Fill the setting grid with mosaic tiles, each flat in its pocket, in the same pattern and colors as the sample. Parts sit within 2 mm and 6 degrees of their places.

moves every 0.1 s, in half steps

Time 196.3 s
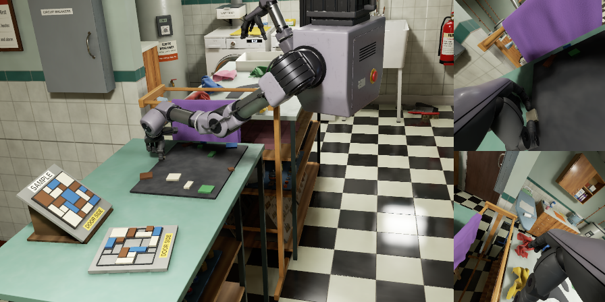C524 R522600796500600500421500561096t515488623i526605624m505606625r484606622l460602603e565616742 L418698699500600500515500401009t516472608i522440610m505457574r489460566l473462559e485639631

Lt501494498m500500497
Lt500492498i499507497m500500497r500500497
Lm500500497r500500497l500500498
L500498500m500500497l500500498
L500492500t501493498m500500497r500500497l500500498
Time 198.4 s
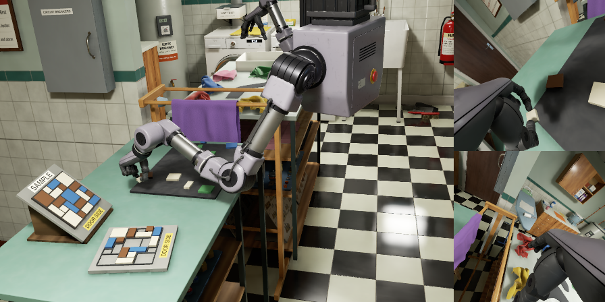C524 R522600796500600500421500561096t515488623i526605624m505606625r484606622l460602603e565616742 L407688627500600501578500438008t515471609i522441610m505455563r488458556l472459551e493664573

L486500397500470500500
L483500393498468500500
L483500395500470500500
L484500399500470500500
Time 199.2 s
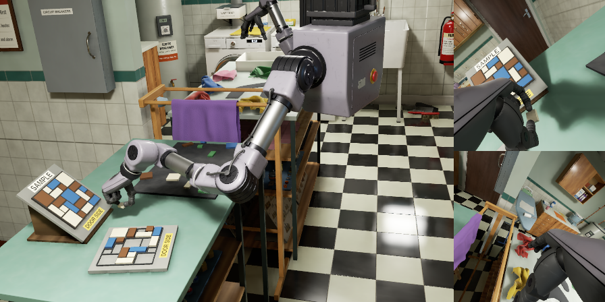C524 R522600796500600500421500561096t515488623i526605624m505606625r484606622l460602603e565616742 L400688582500600500598500479008t515471609i522441610m505455563r488458556l472459551e492645531

L492498446500484500500
L497500474500492500500
hold
hold
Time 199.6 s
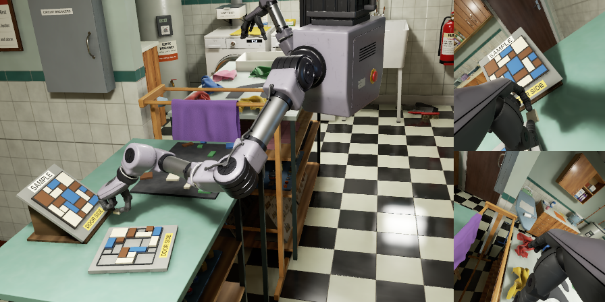C524 R522600796500600500421500561096t515488623i526605624m505606625r484606622l460602603e565616742 L398688574500600500599500487008t515471609i522441610m505455563r488458556l472459551e492639525

L500500500
B499500499
B493500496
B482500490
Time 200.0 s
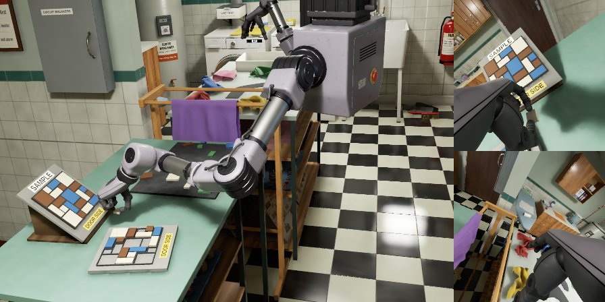C524 R523599796500600500421500561096t515488623i526605624m505606625r484606622l460602603e567616741 L399688575500600500599500486008t515471609i522441610m505455563r488458556l472459551e492639525

B469501483
B456502476
B447503471
B442503467
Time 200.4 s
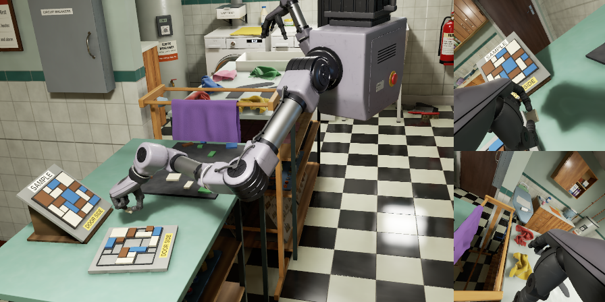C524 R548600788500600500425500566096t515488623i526605624m505606625r484606622l460602603e588616731 L410688575500600500598500480008t515471609i522441610m505455563r488458556l472459551e499639520

B437503465
B436504464
B438504465
B443503467
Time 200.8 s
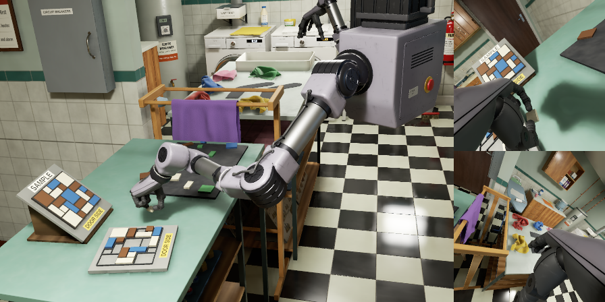C524 R582600774500600500432500573096t515488623i526605624m505606625r484606622l460602603e620616711 L424688575500600500596500471008t515471609i522441610m505455563r488458556l472459551e509639511

B450502472
B460502477
B471502483
B483501490
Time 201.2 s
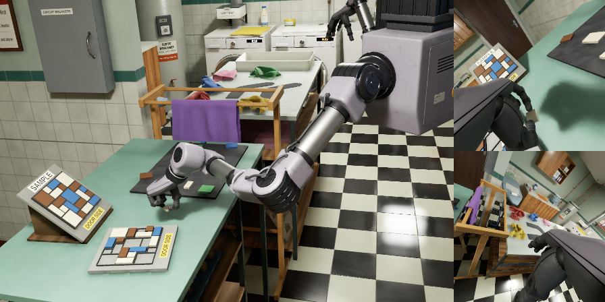C524 R611600759500600500438500579096t515488623i526605624m505606625r484606622l460602603e640616696 L437688574500600500593500463008t515471609i522441610m505455563r488458556l472459551e516639504

hold
hold
hold
hold
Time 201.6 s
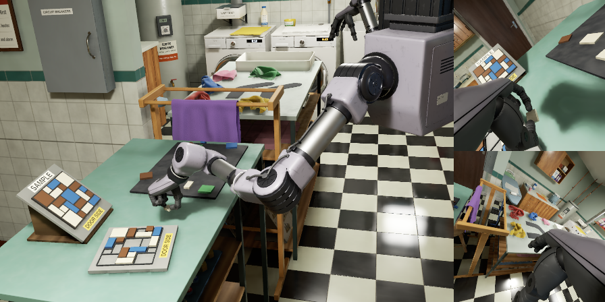C524 R613600758500600500439500579096t515488623i526605624m505606625r484606622l460602603e642616695 L438688574500600500593500462008t515471609i522441610m505455563r488458556l472459551e516639503

hold
L481500483498494500500
L462500462494486502500
L444498444492480502500
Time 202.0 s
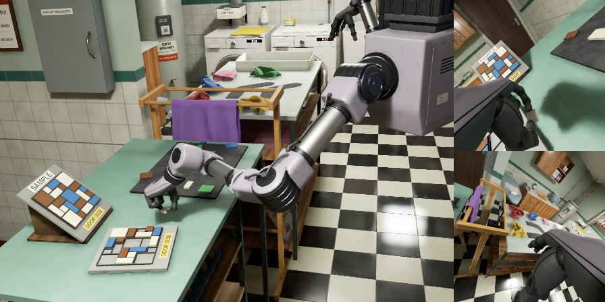C524 R613600758500600500439500579096t515488623i526605624m505606625r484606622l460602603e642616695 L434688570499600498594500467008t515471609i522441610m505455563r488458556l472459551e515638504

L433500435490476502500
L427498429490472504500
L429500429490472504500
L427500429488472505500
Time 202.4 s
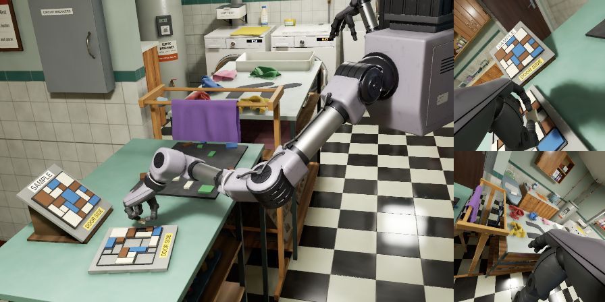C524 R613600758500600500439500579096t515488623i526605624m505606625r484606622l460602603e642616695 L419688555499600492599500485008t515471609i522441610m505455563r488458556l472459551e512638509

L425500427488472505500
L425506427488472505500
L427514429488474505500
L444518446490480504500
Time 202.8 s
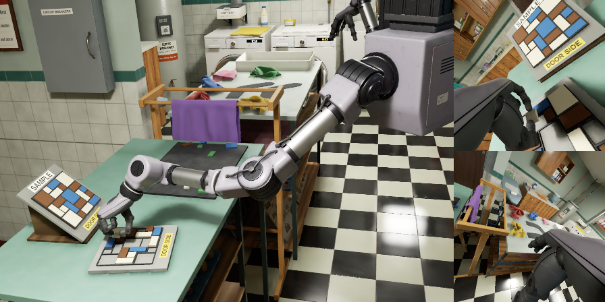C524 R613600758500600500439500579096t515488623i526605624m505606625r484606622l460602603e642616695 L403689540500599484600501505008t515471609i522441610m505455563r488458556l472459551e506640523

L460518462492486504500
L481516481494492504500
L494514496
hold
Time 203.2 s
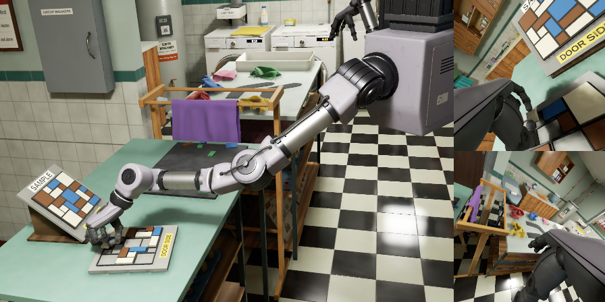C524 R613600758500600500439500579096t515488623i526605624m505606625r484606622l460602603e642616695 L398693535499598481599503512008t515471609i522441610m505455563r488458556l472459551e503639532

hold
hold
Lt503493497r500499500
hold
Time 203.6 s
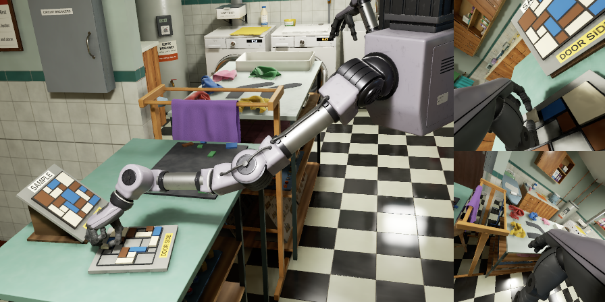C524 R613600758500600500439500579096t515488623i526605624m505606625r484606622l460602603e642616695 L398693535499598480599504512008t516471609i522441610m505455563r488458556l472459551e503639533

hold
hold
hold
L498500500
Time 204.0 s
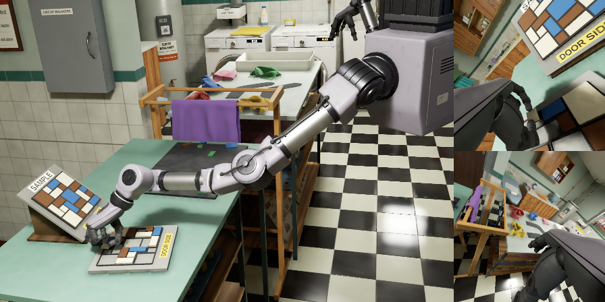C524 R613600758500600500439500579096t515488623i526605624m505606625r484606622l460602603e642616695 L398693535499598480599504512008t516471609i522441610m505455563r488457556l472459551e503639533

hold
hold
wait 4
L502506498
L504512498498500498500
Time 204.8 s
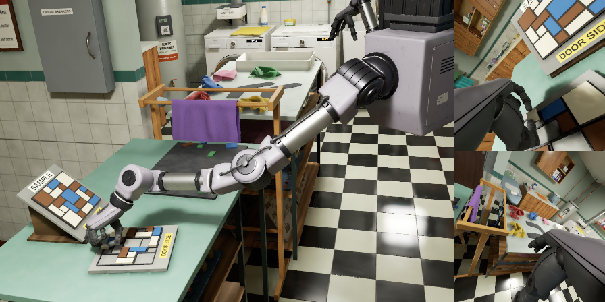C524 R613600758500600500439500579096t515488623i526605624m505606625r484606622l460602603e642616695 L398694534499598480599504512008t516471609i522441610m505455563r488457556l472459551e503639533

L504514500
L502510502
L500506502
L500502504
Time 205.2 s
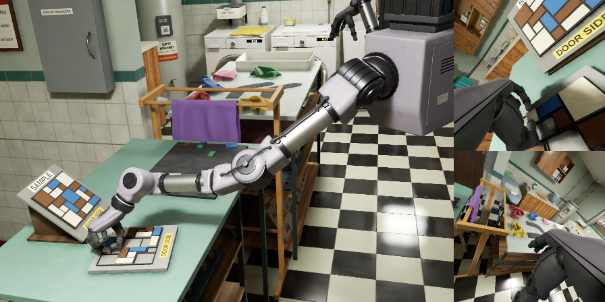C524 R613600758500600500439500579096t515488623i526605624m505606625r484606622l460602603e642616695 L398696535499598479599503512008t516471609i522441610m505455563r488457556l472459551e503639534

hold
hold
Lt501494498i500505498
Lt500498499i500502499
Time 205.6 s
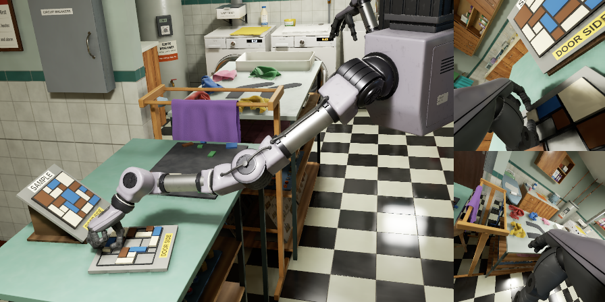C524 R613600758500600500439500579096t515488623i526605624m505606625r484606622l460602603e642616695 L398696535499598479599503512008t516471609i522441610m505455563r488457556l472459551e503639535

L500500500498500500500t500501500i500499500
hold
L500490500500500500500t500502500i500498500
L500480500502500500500i500498500m500500501
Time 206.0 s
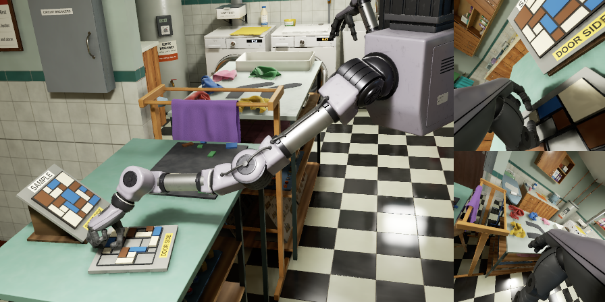C524 R613600758500600500439500579096t515488623i526605624m505606625r484606622l460602603e642616695 L398694535499598479599503512010t516473609i522439610m505455563r488457556l472459551e503639534

L500480500t500504500i501494500m500501505r500502504l500502504
L500486500t500505500i501492500m500501506r500503506l500501504
Lt500503500m500500506r500503507l500501504
Lt499500500m500500506r500501506l500501504
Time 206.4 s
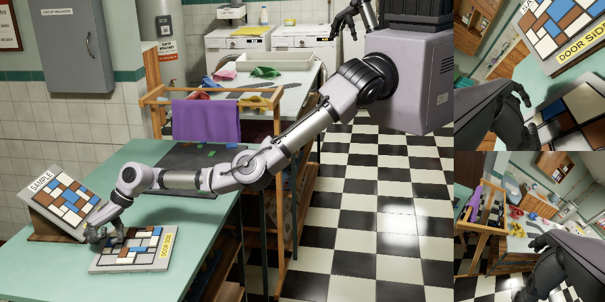C524 R613600758500600500439500579096t515488623i526605624m505606625r484606622l460602603e642616695 L398692535499598479599503512018t516477609i523432610m505456569r489460563l473461555e503639532

L500500500m500500505l500501504
Lm500500504l500501504
L502500502t500498500i500502500r500500501
L515496517504498500500t500495500i499505500r500500501
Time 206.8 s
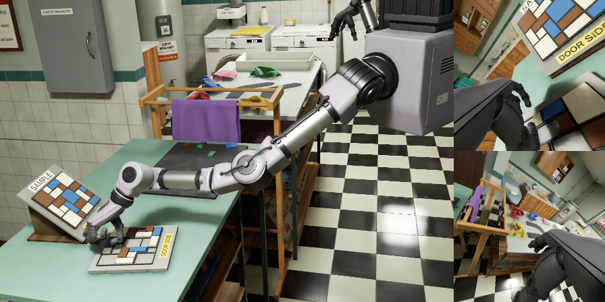C524 R613600758500600500439500579096t515488623i526605624m505606625r484606622l460602603e642616695 L399692536499598480599503512016t515475609i523432610m505456574r489460565l473462560e503639532

L532494535508496502500
L546492550510494502500i500505500
L559492560512492499500i499505500
L561496565514492499500t500499500i499505500
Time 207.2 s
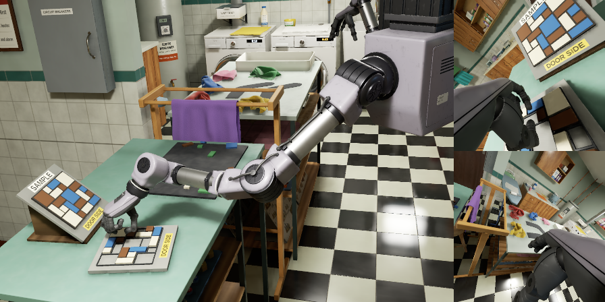C524 R613600758500600500439500579096t515488623i526605624m505606625r484606622l460602603e642616695 L409690547499599487598503517008t515471609i522439610m505456574r489460566l473462560e508643524

L561502565516492499500t500498500i500505500
L563508567516492497500t500497500i500506500
L561512563514492497500t500496500i500506500
L548514552512494499500t500496500i500506500
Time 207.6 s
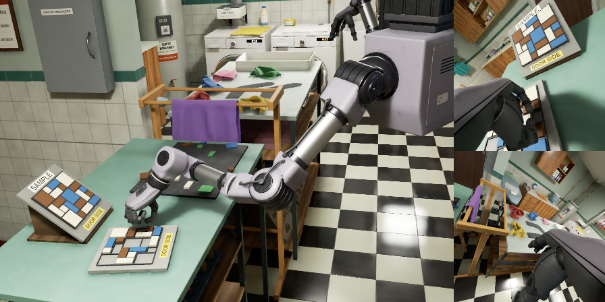C524 R613600758500600500439500579096t515488623i526605624m505606625r484606622l460602603e642616695 L422692561500600497597501523002t516467609i522446610m505456574r489460566l473462560e514648521

L534514537508496500500t500496500i500506500
L515510517t500496499i500504499
L504510508502498498500t500496499
Lt500496500
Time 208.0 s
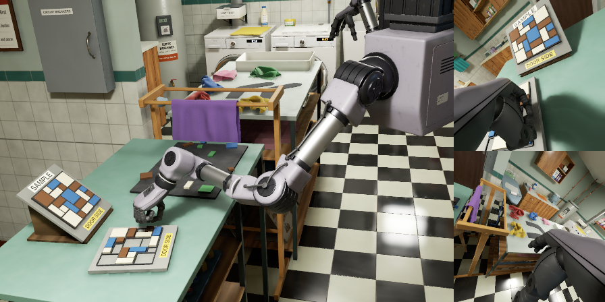C524 R613600758500600500439500579096t515488623i526605624m505606625r484606622l460602603e642616695 L425694564500600500597500525000t516463608i521450609m505456574r489460566l473462560e517651523

L500502500t500496500
Lt500496500
Lt500495500
Lt501498499i500503499m500500499r500500499l500500499
Lt501498498m500500497r500500497l500500497
Li500504498
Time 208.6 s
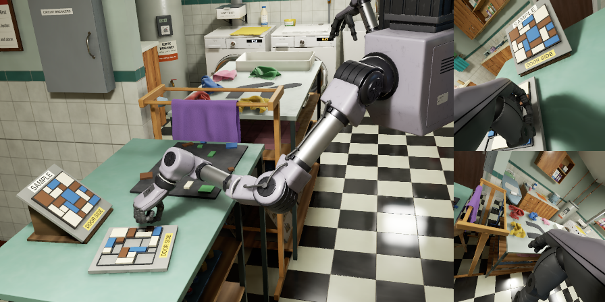C524 R613600758500600500439500579096t515488623i526605624m505606625r484606622l460602603e642616695 L425694564500600500597500525000t515460609i521450610m505456573r489460565l473462559e517651523

Li500503498m500500497r500500497
Lm500500497r500499498l500500498
Lr500499498
hold
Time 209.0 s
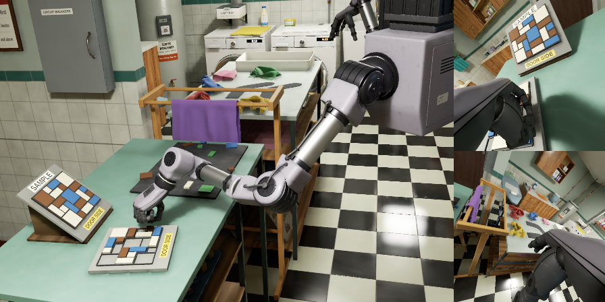C524 R613600758500600500439500579096t515488623i526605624m505606625r484606622l460602603e642616695 L425694564500600500597500525000t515461608i521451609m505456569r489459561l473462555e517651523

Lm500500499l500499499
L500508500r500500499
L500516500
L502512496t500498499i500502499
L500504492
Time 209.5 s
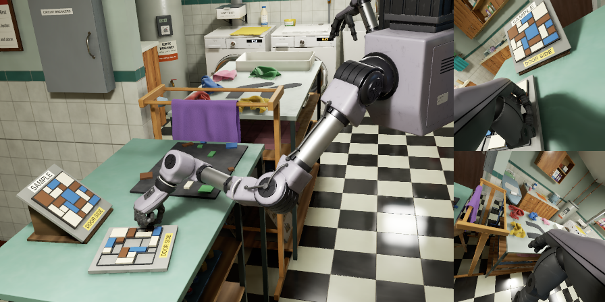C524 R613600758500600500439500579096t515488623i526605624m505606625r484606622l460602603e642616695 L425696564500600500597500525000t515461608i521451609m505456568r489459560l473461555e517652523

L499500488
L499500486i500501499
hold
L500498498
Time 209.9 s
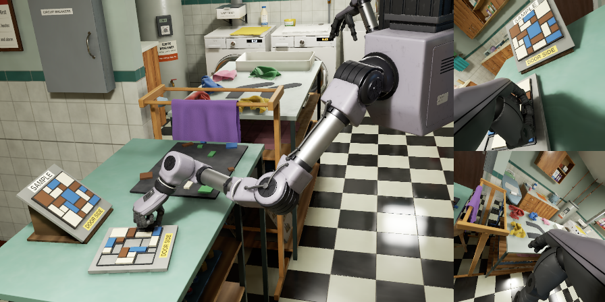C524 R613600758500600500439500579096t515488623i526605624m505606625r484606622l460602603e642616695 L425696562500600500597500525000t515461608i521450609m505456568r489459560l473461555e517651521

L500490500
L500482498i500502499
L502482490
L505486478
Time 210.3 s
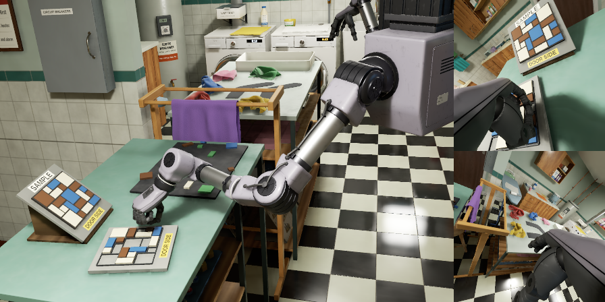C524 R613600758500600500439500579096t515488623i526605624m505606625r484606622l460602603e642616695 L425693561500600500597500525000t515460608i521450609m505456568r489459560l473461555e516649518

L509488466
L508488460
L507490466500502500500
L505492478
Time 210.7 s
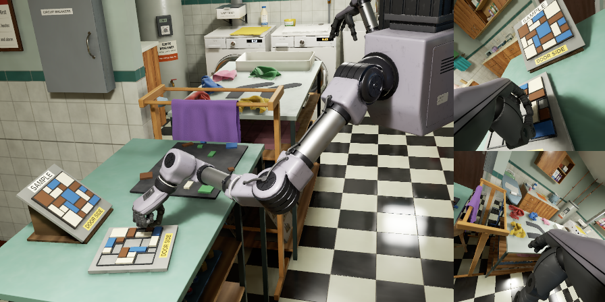C524 R613600758500600500439500579096t515488623i526605624m505606625r484606622l460602603e642616695 L427691553500600500597500525000t515460608i521450609m505456568r489459560l473461555e515641507

L504496490
hold
hold
L500500500
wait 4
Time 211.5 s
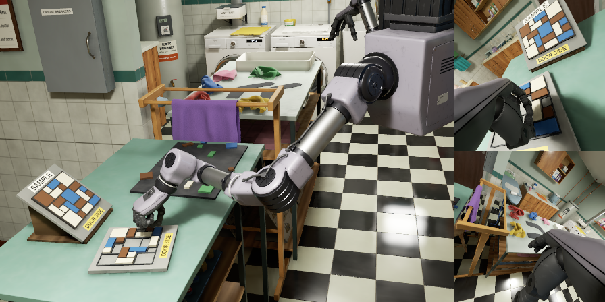C524 R613600758500600500439500579096t515488623i526605624m505606625r484606622l460602603e642616695 L427690552500600500597500525000t515460608i521450609m505456568r489459560l473461555e515639504

L507494526500504500500t501500500i500499500r500500501
L514490555500508500500t500508502i501490501m500500503r500500503l500501502
L522490583500510500500t500516501i502483500m500500505r500501505l500501504
L526490595500512500500t500517500i502479500m500500506r500501505l500501504
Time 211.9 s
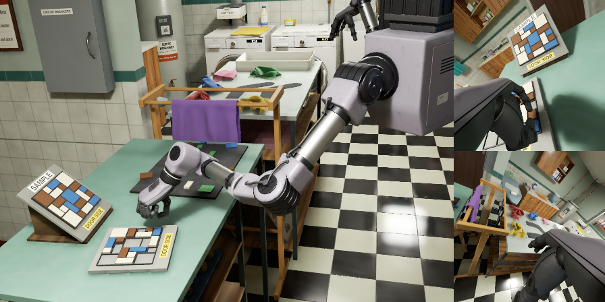C524 R613600758500600500439500579096t515488623i526605624m505606625r484606622l460602603e642616695 L431688565500600500598500519009t515471609i522438610m505456572r489460564l473462557e516646512

L531494607500514500500t500513500
L529498605500514500500r500500501
L529502605500514500500t500503500i500498500l500500501
L527500605500514500500
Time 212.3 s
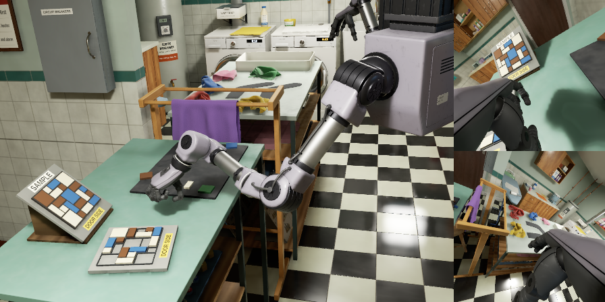C524 R613600758500600500439500579096t515488623i526605624m505606625r484606622l460602603e642616695 L437688588500600500600500508023t515480609i523427610m505456575r489460566l473462559e521658534

L529500607500514500500
L529500605500514500500
L529502605500514500500
L526502603500514500500
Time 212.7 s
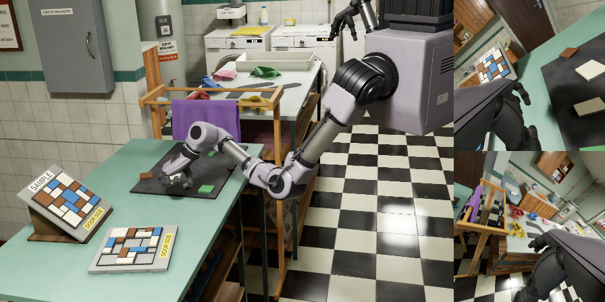C524 R613600758500600500439500579096t515488623i526605624m505606625r484606622l460602603e642616695 L443688611500600500600500497024t515480609i523427610m505456575r489460566l473462560e527662557

L527510605500514502500
L528518603500514500500
L523520581500512500500
L514516553
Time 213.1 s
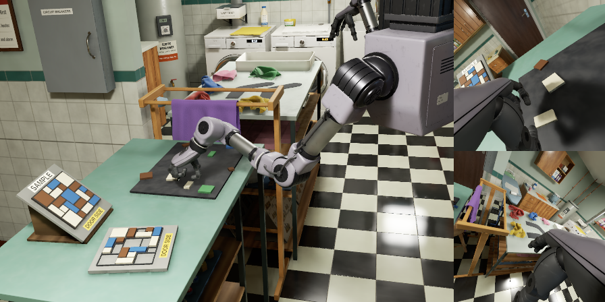C524 R613600758500600500439500579096t515488623i526605624m505606625r484606622l460602603e642616695 L449691630500600499599500488024t515480609i523427610m505456575r489460566l473462560e533661575

L507516526502504500500
L502512510502502500500
L500508498
L500504500
